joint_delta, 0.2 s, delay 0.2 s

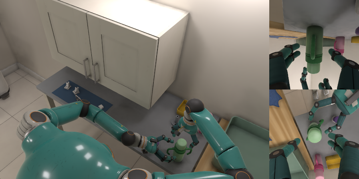R joints 84 83 -51 116 -81 96 162, 434 -282 175, 0 1 -100, 30 95 1, 76, tips 0 -47 145, 12 46 147, -12 46 147. L joints 77 20 -78 105 -1 -41 -24, 416 -246 74, 43 -84 -33, 89 46 1, 79, tips 0 49 146, 12 -47 146, -12 -47 146. Torso joints 437. Base. Camera -194 -353 1063, 63 34 -70, 51 -86 3

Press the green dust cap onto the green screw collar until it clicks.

R556499526472549565500504t500498500i500502500m500502500 L480588505647503443495501t500500500i500499500m500499500 B500500500
